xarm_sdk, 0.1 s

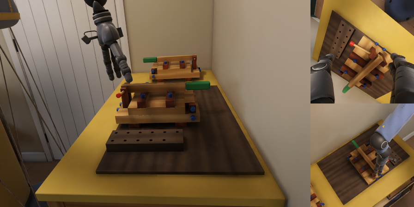R 589 -260 202, 16 -15 -98, -27 95 -19, 152, tips 0 -92 177, 15 91 178, -15 91 178. Base. Camera 605 -980 394, 12 91 -40, 98 -17 -8
arm.set_servo_cartesian([589.3, -259.9, 201.9, -169.2, 6.7, -162.9])
arm.set_gripper_position(850)
arm.move_thumb(0.0, -92.0, 176.6)
arm.move_index(15.2, 90.8, 178.3)
arm.move_middle(-15.2, 91.0, 177.8)
base.move(0.0, 0.0, 0.0)

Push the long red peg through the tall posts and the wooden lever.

arm.set_servo_cartesian([590.0, -252.2, 200.0, -168.8, 4.7, -171.5])
arm.move_thumb(0.0, -91.9, 176.7)
arm.move_index(15.2, 90.5, 178.6)
arm.move_middle(-15.2, 90.9, 177.9)
